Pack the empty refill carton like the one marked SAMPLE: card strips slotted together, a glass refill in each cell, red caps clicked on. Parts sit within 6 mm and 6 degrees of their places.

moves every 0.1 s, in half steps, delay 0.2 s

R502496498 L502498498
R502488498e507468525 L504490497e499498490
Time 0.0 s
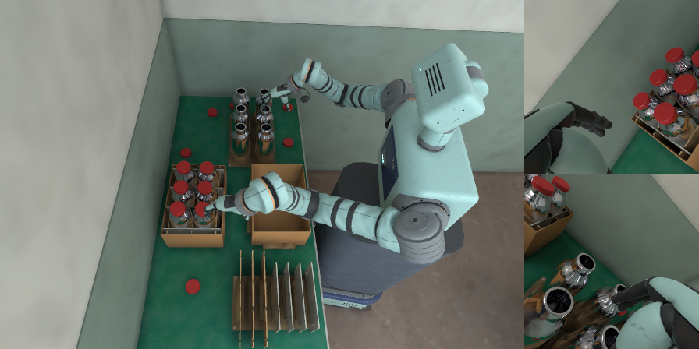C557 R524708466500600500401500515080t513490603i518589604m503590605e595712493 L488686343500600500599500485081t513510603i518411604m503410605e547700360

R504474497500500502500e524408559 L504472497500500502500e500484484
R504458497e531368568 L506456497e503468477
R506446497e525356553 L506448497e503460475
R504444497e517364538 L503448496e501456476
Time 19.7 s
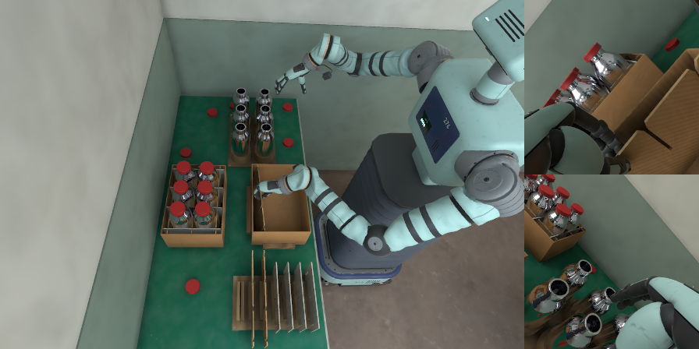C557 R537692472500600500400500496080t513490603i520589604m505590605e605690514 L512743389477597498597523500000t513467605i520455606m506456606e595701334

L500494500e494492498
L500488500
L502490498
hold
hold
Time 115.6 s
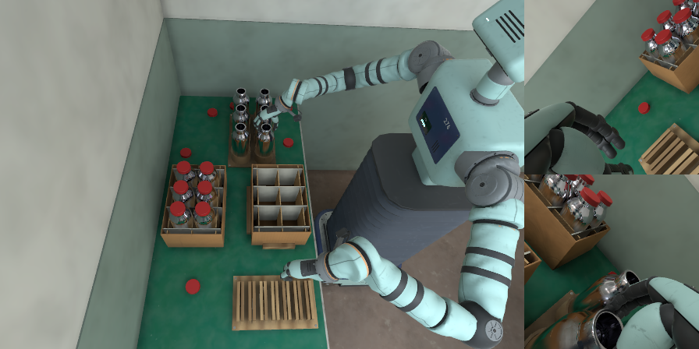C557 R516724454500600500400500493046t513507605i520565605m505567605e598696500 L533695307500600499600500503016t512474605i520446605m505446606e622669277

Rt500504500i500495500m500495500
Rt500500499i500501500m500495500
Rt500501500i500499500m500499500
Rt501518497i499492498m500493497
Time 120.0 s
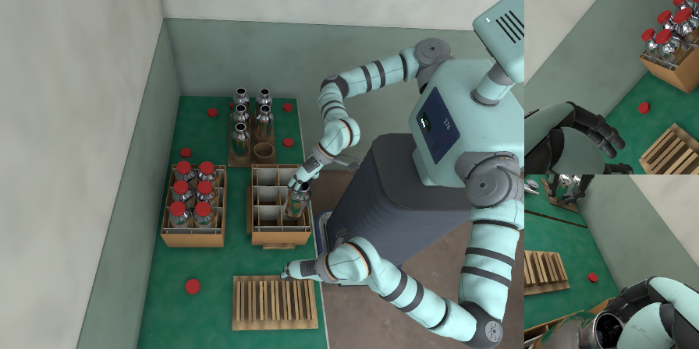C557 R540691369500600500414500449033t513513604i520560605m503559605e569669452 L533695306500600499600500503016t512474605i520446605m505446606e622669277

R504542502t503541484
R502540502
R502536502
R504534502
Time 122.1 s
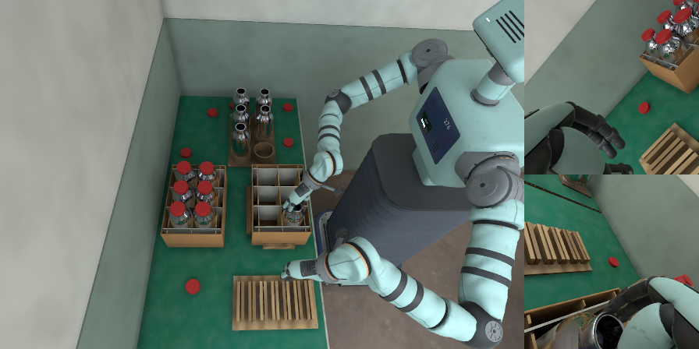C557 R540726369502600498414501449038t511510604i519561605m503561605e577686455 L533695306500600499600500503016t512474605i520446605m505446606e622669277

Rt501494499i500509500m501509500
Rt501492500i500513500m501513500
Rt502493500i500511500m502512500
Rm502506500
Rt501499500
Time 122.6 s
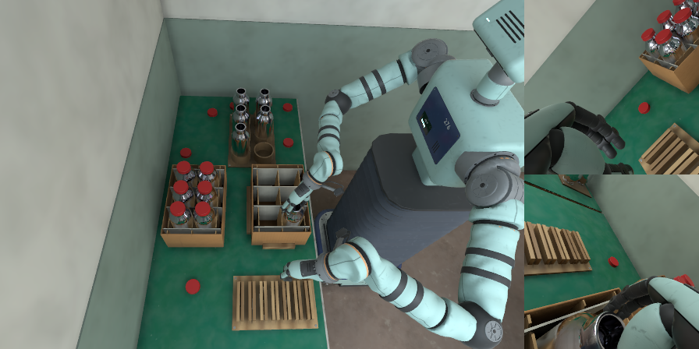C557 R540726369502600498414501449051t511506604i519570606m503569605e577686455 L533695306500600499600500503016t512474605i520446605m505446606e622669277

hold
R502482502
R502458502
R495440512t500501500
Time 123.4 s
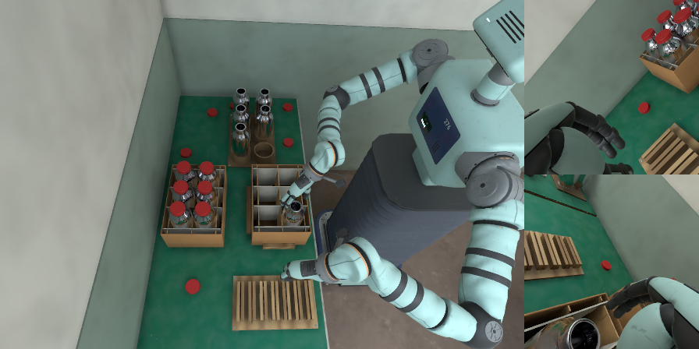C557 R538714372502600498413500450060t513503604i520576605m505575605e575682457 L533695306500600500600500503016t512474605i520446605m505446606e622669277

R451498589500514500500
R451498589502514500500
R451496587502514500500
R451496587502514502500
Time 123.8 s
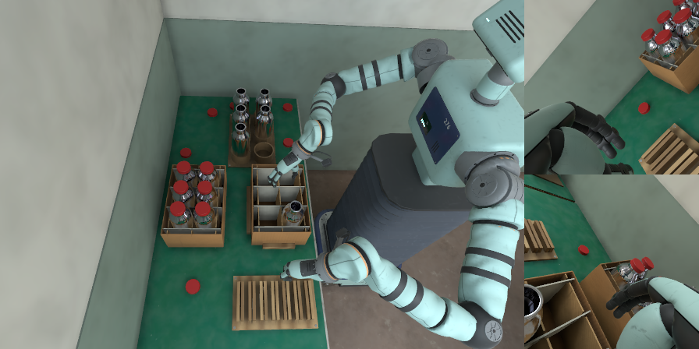C557 R528711390501600498409500459060t513503604i520576605m505575605e574680470 L532695307500600499600500503016t512474605i520446605m505446606e622669277

R451498589502514502500
R451498589500514500500
R453496590500514500500
R453496590502514502500
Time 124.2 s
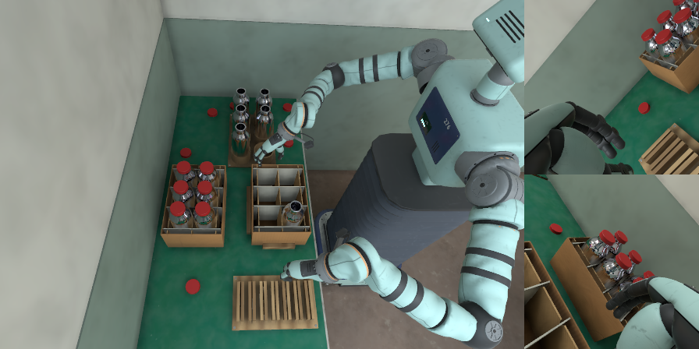C557 R517711409501600499405500469060t513503604i520576605m505575605e575679482 L533695306500600500600500503016t512474605i520446605m505446606e622669277

R451496587502514502500
R451498587502514500500
R451496589500516502500
R453498588500516502500
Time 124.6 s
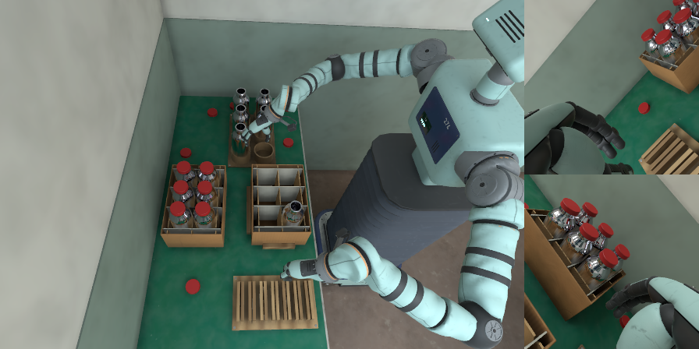C557 R505711429500600499402500480060t513503604i520576605m505575605e577676490 L533695306500600499600500503016t512474605i520446605m505446606e622669277

R455502584502514502500
R466510564502510502500
R482522535500506502500
R493522516
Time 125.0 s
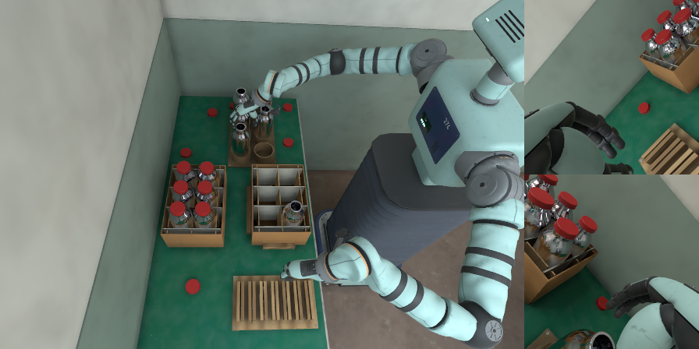C557 R494711448500600499400500491060t513503604i520576605m505575605e577674495 L533695306500600499600500503016t512474605i520446605m505446606e622669277

R500510506
R504500500
hold
hold
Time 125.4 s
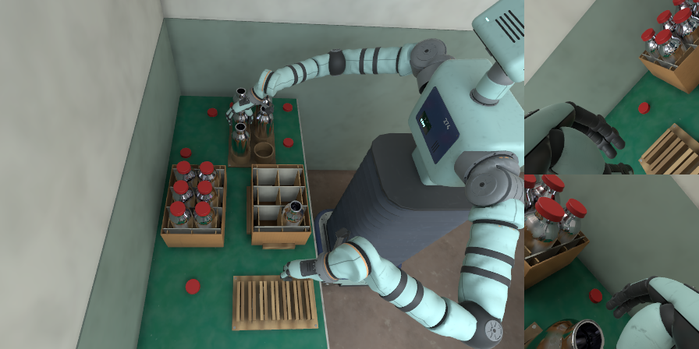C557 R491716453499600499400499494060t513503604i520576605m505575605e578675495 L533695306500600499600500503016t512474605i520446605m505446606e622669277

hold
R502514500t500504500i500498500m500497500
R502530500500500498500t500506500i500496500m500495500
R502532500t500506500i500496500m500495500
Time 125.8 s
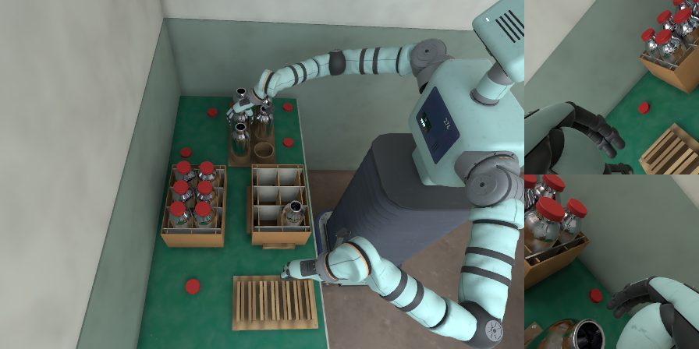C557 R491716453499600499400499494060t513503604i520576605m505575605e578675495 L533695306500600499600500503016t512474605i520446605m505446606e622669277

R502528502502500500500t500506500i500495500m500495500
R502518502t500505500i500495500m500495500
R504508500t500505500m500495500
Rt500504500i501495500m500495500
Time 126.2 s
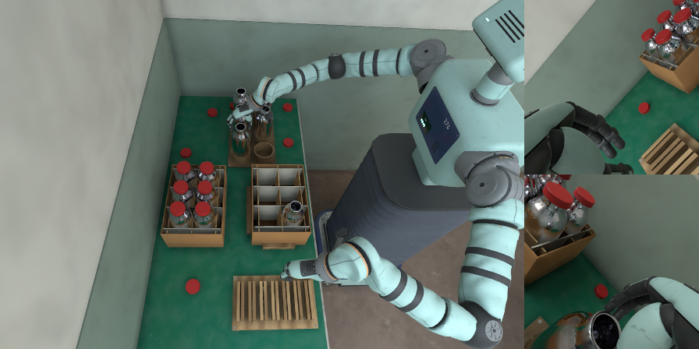C557 R491724453500600500400500494047t513510604i519571605m505569605e578677493 L532695306500600499600500503016t512474605i520446605m505446606e622669277

R502498502t500504500i501495500m500495500
Rt500504500i500495500m500495500
Rt500499500i500495500m500500499
Rt500507499m500496498
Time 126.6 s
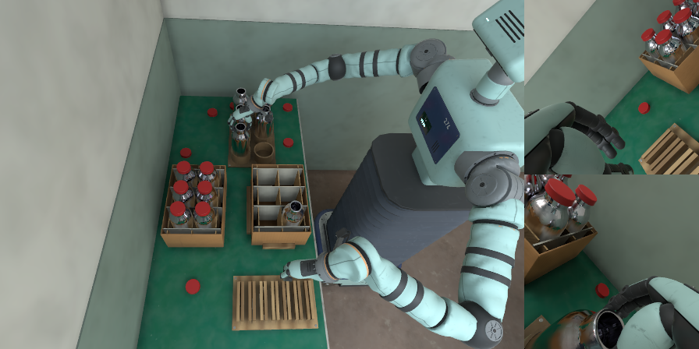C557 R491724453500600500400500494038t513513604i520564605m505564606e579678493 L533695306500600499600500503016t512474605i520446605m505446606e622669277

Rt502524494i499489497m500488496
Rt504539486i498482495m499481494
R504492502t505542482i497479494m499480493
R504474500t505542481i497478493m499479492
R502452500e492476508
R502438500i498477493
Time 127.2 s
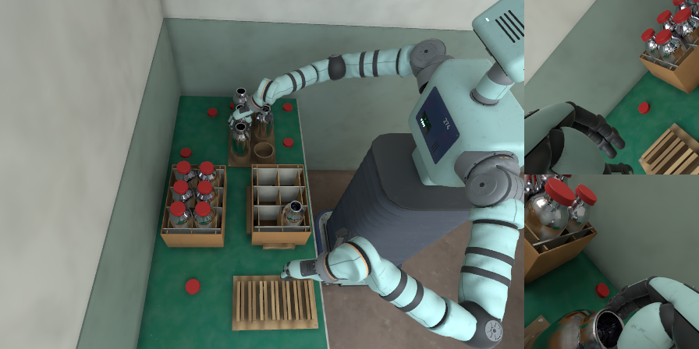C557 R491724453500600501400500494034t513516604i520563605m505562605e579678493 L532695306500600499600500503016t512474605i520446605m505446606e622669277

R502428502
R502418502
R504406498
R509404482
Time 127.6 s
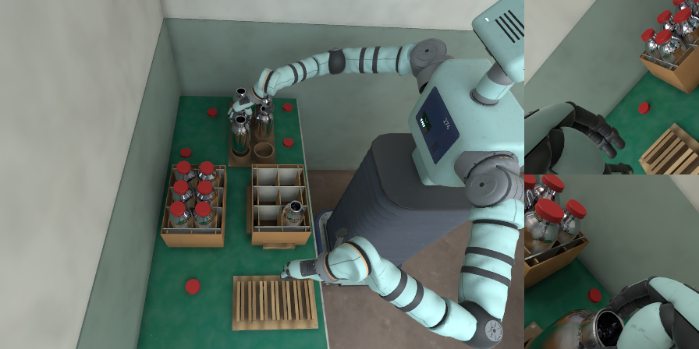C557 R491712453500600500400500494033t513516604i520563605m505562605e577672495 L533695306500600499600500503016t512474605i520446605m505446606e622669277

R514412465500496500500
R524440437500490500500
R531472414500486500500
R535490406500486500500
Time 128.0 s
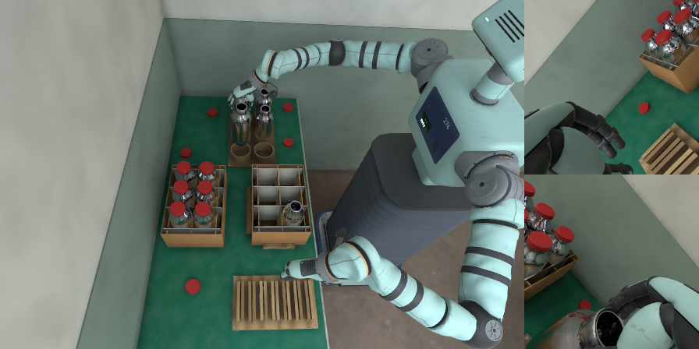C557 R492693449500600500400500492033t513516604i520563605m505562605e574664495 L533695307500600499600500503016t512474605i520446605m505446606e622669277

R535496404498486500500
R535498404498486500500
R535498406500486500500
R535498406500486500500
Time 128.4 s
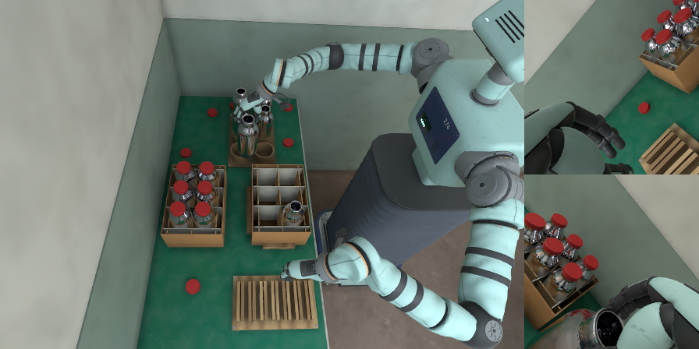C557 R499690428499600500402500482033t513516604i520563605m505562605e571664487 L532695306500600499600500503016t512474605i520446605m505446606e622669277

R535498406498486500500t503541481
R537498406498486500500
R537496406500486500500
R535496406500486500500
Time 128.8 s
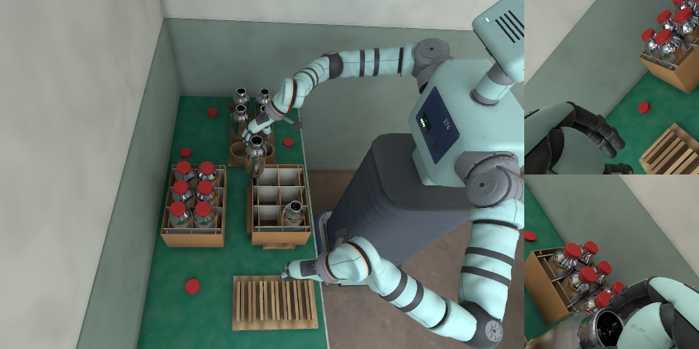C557 R507690407500600500404500471033t513516604i520563605m505562605e568665475 L533695306500600499600500503016t512474605i520446605m505446606e622669277

R535498406498486500500
R535498408498488500500
R533496414500488500500
R526496433500490500500
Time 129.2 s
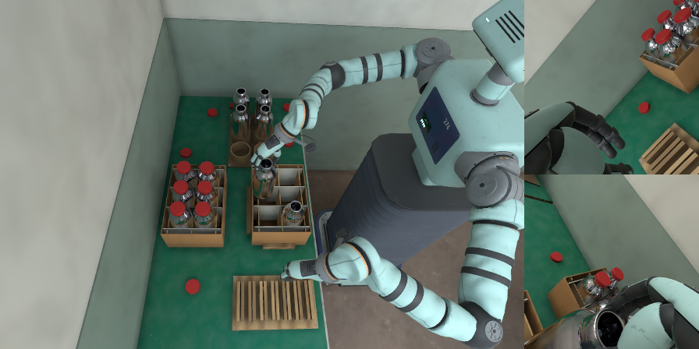C557 R514691385500600500408500461033t512516604i520563605m505562605e567664460 L533695306500600499600500503016t512474605i520446605m505446606e622669277

R518496457498492502500
R511496481498496502500
hold
hold
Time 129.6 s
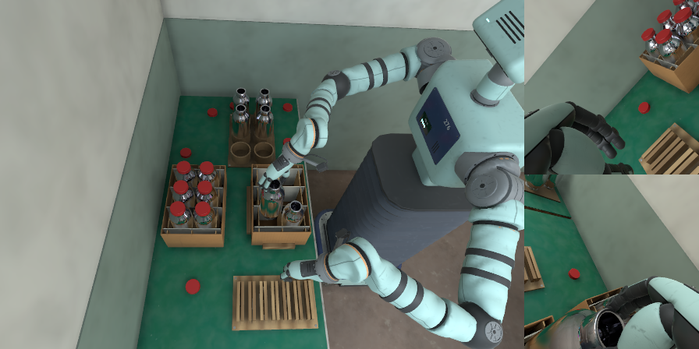C557 R520691369500600501411500454033t512516604i520563605m505562605e568662448 L533695306500600499600500503016t512474605i520446605m505446606e622669277

hold
R506516502
R506536504
R506542506
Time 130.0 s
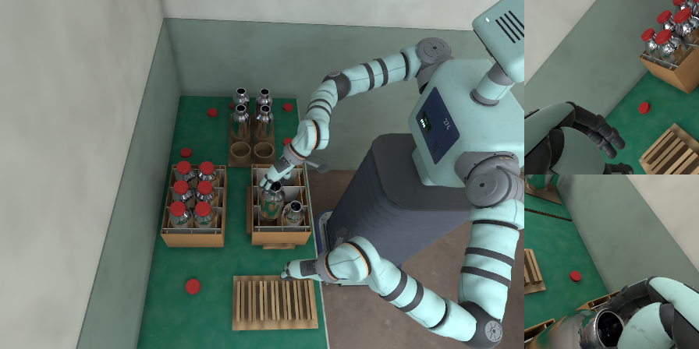C557 R520691368500600500411500454033t512516604i520563605m505562605e568662447 L532695307500600499600500503016t512474605i520446605m505446606e622669277

R506542504e506518504
R504538504
R502534504
R502534502
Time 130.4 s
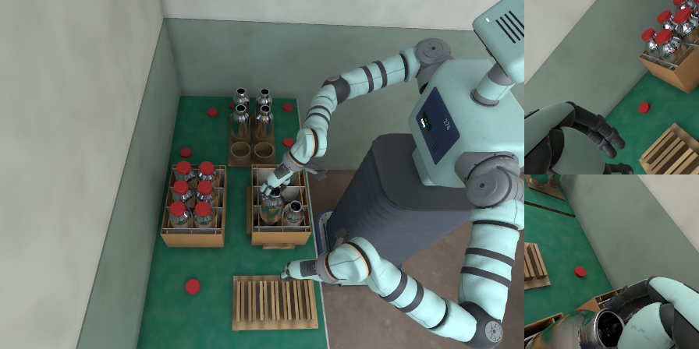C557 R521701369500600500411500454033t512516604i520563605m505562605e569667449 L533695306500600499600500503016t512474605i520446605m505446606e622669277

R504538502
R504546502
R502552502t506541481
R502552502
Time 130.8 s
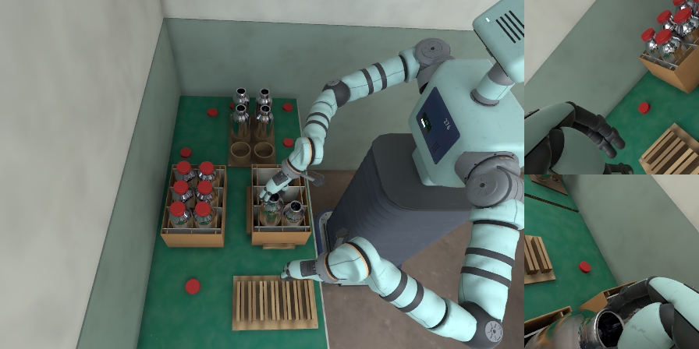C557 R521710369500600500411500454033t512516604i520563605m505562605e571671449 L533695306500600499600500503016t512474605i520446605m505446606e622669277

R502544502
R504532504
R504520502500500502500
R504508502
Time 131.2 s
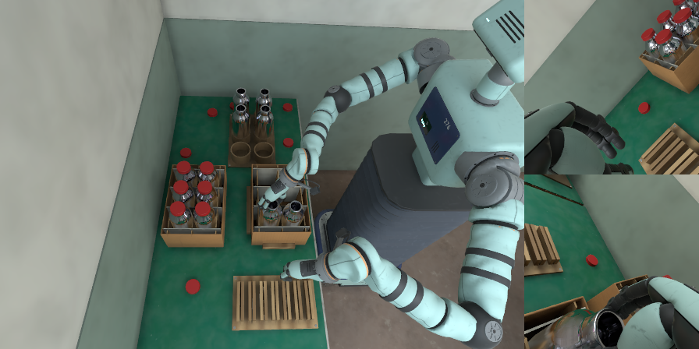C557 R521722369500600500411500454033t512516604i520563605m505562605e573676447 L532695306500600499600500503016t512474605i520446605m505446606e622669277

hold
R502496502
hold
R502496502t504533489i498482496m500484495
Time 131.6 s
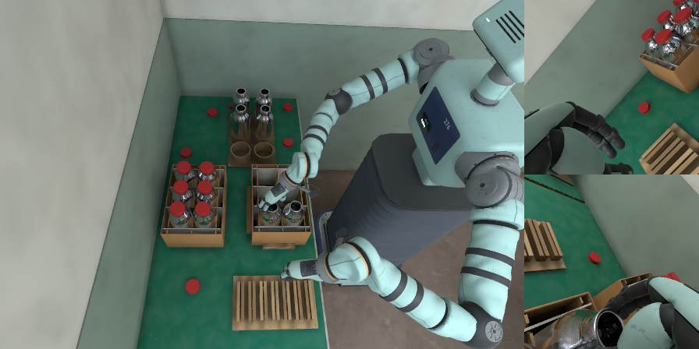C557 R521725369499600500411500454033t512516604i520563605m505562605e574678447 L533695306500600499600500503016t512474605i520446605m505446606e622669277

Rt501512498i499494499m500494499
Rt500499500i500501500m500501500
Rt500499500i500501500
Rt500499500i500502500m500502500
Rt500499500i500502500m500502500
Rt500495499i500506500m500505500
